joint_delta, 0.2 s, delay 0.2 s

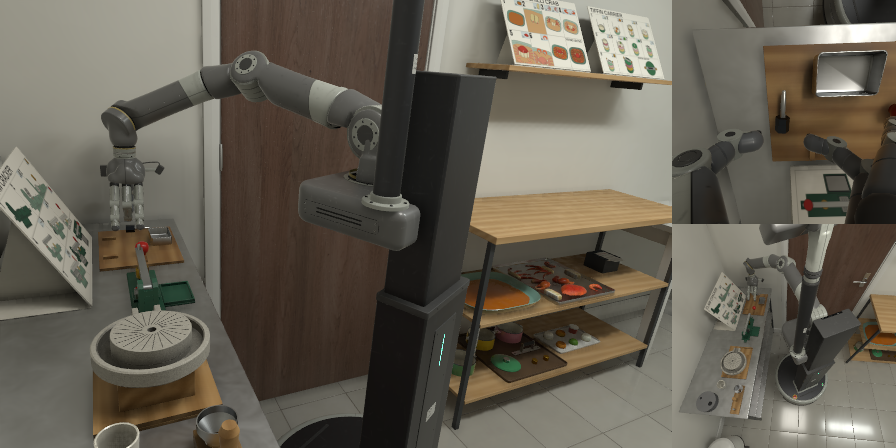R joints 0 72 38 55 -62 76 -136, 758 203 59, 0 0 -100, -85 53 0, 49, tips 0 -37 159, 30 125 157, 0 35 161, -30 125 157. Torso joints 853. Base. Camera -484 912 529, 55 -77 -32, -80 -60 8

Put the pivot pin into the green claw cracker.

R500505498500500493505494t500505499i500499500m500495499r500500500 B500500500
